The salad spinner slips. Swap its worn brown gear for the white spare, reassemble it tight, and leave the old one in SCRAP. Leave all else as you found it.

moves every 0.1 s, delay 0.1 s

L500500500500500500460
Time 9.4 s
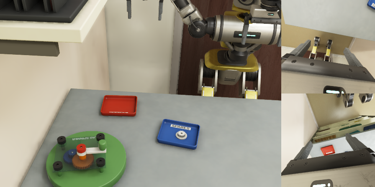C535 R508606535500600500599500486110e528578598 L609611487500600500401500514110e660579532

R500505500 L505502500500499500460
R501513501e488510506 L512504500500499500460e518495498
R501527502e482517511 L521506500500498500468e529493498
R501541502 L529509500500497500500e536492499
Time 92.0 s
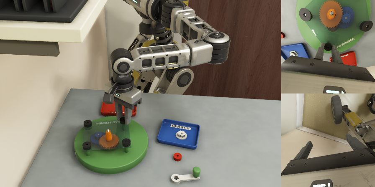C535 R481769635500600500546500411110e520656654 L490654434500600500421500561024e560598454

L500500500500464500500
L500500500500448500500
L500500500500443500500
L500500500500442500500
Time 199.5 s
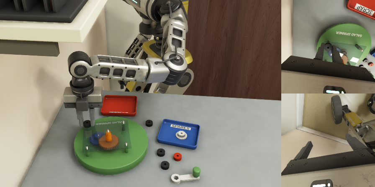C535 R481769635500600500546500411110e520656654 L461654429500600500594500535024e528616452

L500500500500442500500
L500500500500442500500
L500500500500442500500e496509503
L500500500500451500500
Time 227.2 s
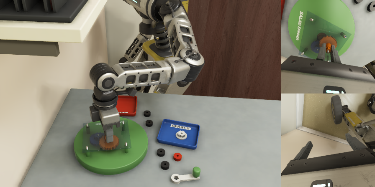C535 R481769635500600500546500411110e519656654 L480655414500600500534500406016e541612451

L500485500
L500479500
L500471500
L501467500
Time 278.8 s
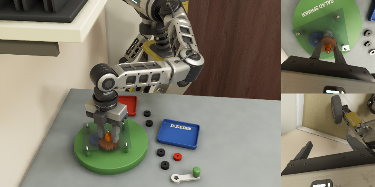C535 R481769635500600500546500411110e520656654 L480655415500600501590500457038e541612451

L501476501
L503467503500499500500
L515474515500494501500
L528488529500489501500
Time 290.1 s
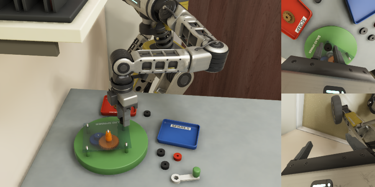C535 R481769635500600500546500411110e520656654 L490654433500600500565500424033e559605454

L499500500500442500500
L500500500500443500500
L500500500500443500500
L500500500500442500500
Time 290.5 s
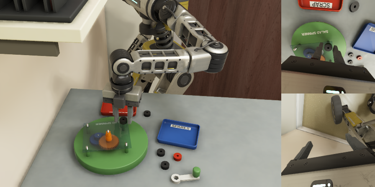C535 R481769635500600500546500411110e520656654 L490654433500600500599500512033e559605454

L500500500500442500500
L500500500500443500500
L500500500500443500500
L500500500500442500500
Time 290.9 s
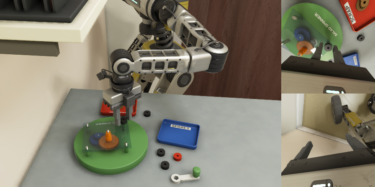C535 R481769635500600500546500411110e520656654 L490654433499600500564501577033e559605454

L500500500501451500500
L500500500501474500500
hold
hold
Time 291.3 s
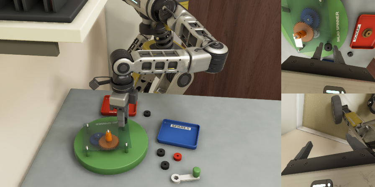C535 R481769635500600500546500411110e520656654 L490654433499600500523500597033e559606454

L500500500500500500467
hold
hold
hold
L500500500500502500500
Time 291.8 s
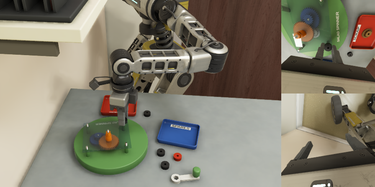C535 R481769635500600500546500411110e520656654 L490654433499600500523500597024e559606454

L500500500500520500500
L500501500500542500500
L500501500500554500500
L500501500500557500500
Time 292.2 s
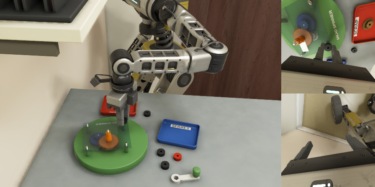C535 R481769635500600500546500411110e520656654 L490654433500600501561500579024e559606454

L500501500500558500500
L500501500500558500500
L500501500500558500500
L500501500500558500500
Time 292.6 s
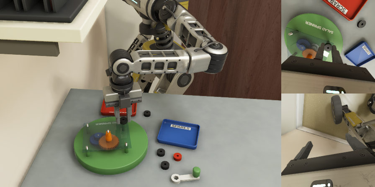C535 R481769635500600500546500411110e520656654 L490654433500600501600500504024e559606454

L500501500500557501500
L500501500500557501500
L500501500500558500500
L500501500500558500500
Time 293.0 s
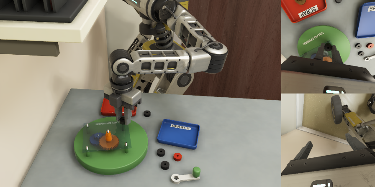C535 R481769635500600500546500411110e520656654 L490654433501600500559500419024e559606454

L500501500500558501500
L500501500500558500500
L500501500500557500500
L500501500500557500500
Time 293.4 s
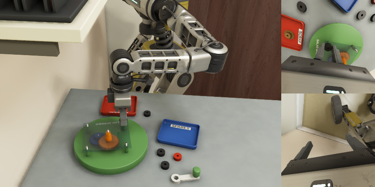C535 R481769635500600500546500411110e520656654 L490654433500600500487500401024e559606454

L500501500500558500500
L500501500500557500500
L500501500500544500500
L500501500500529500500
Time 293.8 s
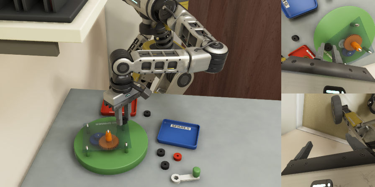C535 R481769635500600500546500411110e520656654 L490654433500600500414500449024e559606454

L500501500500521500500
L500501500500519500500
L500501500500519500500
L500501500500520500500
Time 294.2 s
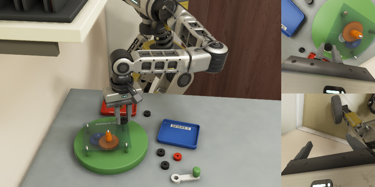C535 R481769635500600500546500411110e520656654 L490654433500600500403500477024e559605454

L500501500500532500500
L500501500500547500500
L500501500500555500500
L500501500500556500500
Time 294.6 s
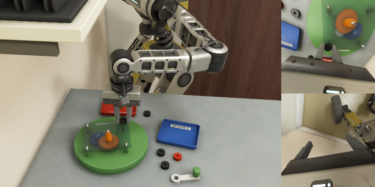C535 R481769635500600500546500411110e520656654 L490654433500600500405500530024e559605454

L500501500500538500500
L500501500500515500500
hold
hold
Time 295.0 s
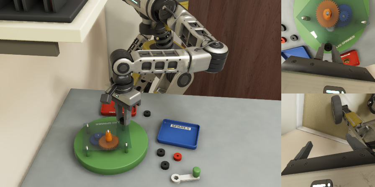C535 R481769635500600500546500411110e520656654 L490654433500600500428500569024e559605454

L500501500500500500510
L500501500500500500509
hold
hold
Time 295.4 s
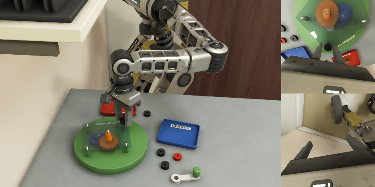C535 R481769635500600500546500411110e520656654 L490655433500600500428500569033e559605454

L500499500500490500500
L500499500500468500500
L500499500500450500500
L500500500500444500500e501498500
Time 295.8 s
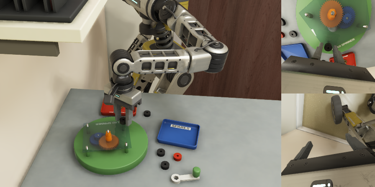C535 R481769635500600500546500411110e520656654 L490654433500600500410500543033e559605454

L500500500500443500500
L500499500500442500500
L500500500500442500500
L500501500500443500500
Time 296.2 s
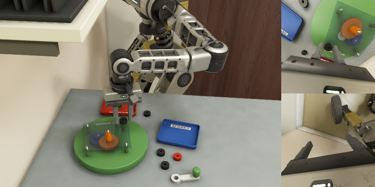C535 R481769635500600500546500411110e520656654 L490654433500600500409500458033e559605454

L500500500500443500500
L500500500500442500500
L500500500500442500500
L500500500500442500500
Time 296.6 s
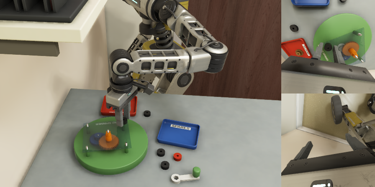C535 R481769635500600500546500411110e520656654 L490654433500600500473500404033e559606454

L500500500500443500500
L500500500500443500500
L500500500500442500500
L500500500500442500500
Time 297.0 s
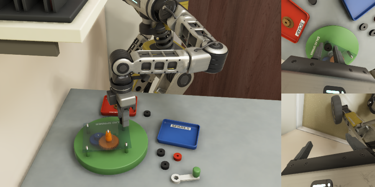C535 R481769635500600500546500411110e520656654 L490654433500600500565500424033e559606454

L500500500500443500500
L500500500500443500500
L500500500500442500500
L500500500500442500500
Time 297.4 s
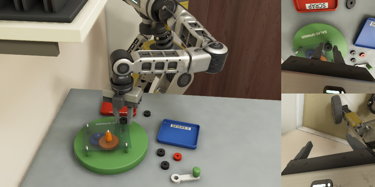C535 R481769635500600500546500411110e520656654 L490654433500600500600500490033e559606454

L500500500500443500500
L500500500500443499500
L500500500500442499500
L500500500500442500500
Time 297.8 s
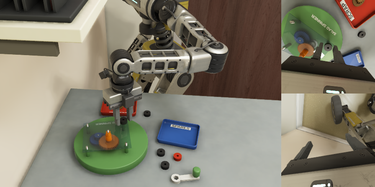C535 R481769635500600500546500411110e520656654 L490654433500600500572500570033e559606454

L500500500500452500500e502497500
L500500500500474500500
L500499500500492500500
L500500500
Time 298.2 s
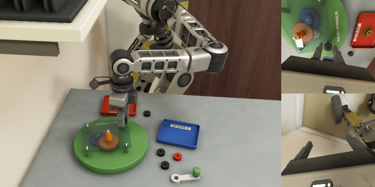C535 R481769635500600500546500411110e520656654 L490654433500600500523500597033e559605454

hold
L500501500500500500467
hold
L500500500
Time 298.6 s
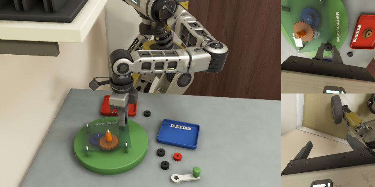C535 R481769635500600500546500411110e520656654 L490654433500600500523500597024e559605454

hold
L500500500500509500500
L500500500500532500500
L500500500500550500500
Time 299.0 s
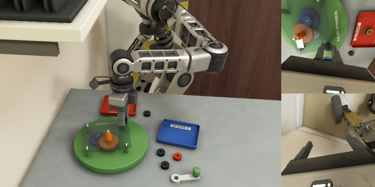C535 R481769635500600500546500411110e520656654 L490654433500600500543500590024e559605454

L500500500500556500500
L500500500500557500500
L500500500500558500500
L500500500500558500500
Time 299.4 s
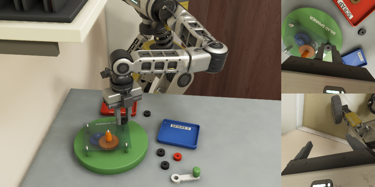C535 R481769635500600500546500411110e520656654 L490654433500600500599500515024e559605454

L500500500500558500500
L500500500500558500500
L500500500500557500500
L500500500500557500500
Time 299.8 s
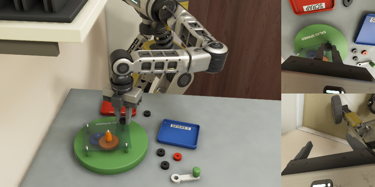C535 R481769635500600500546500411110e520656654 L490654433500600500582500443024e559605454

L500500500500558500500
L500500500500558500500
L500500500500558500500
L500500500500558500500
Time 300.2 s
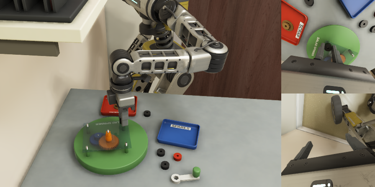C535 R481769635500600500546500411110e520656654 L490655433500600500497500400024e559605454

L500500500500557500500
L500500500500557500500
L500500500500558500500
L500500500500558500500
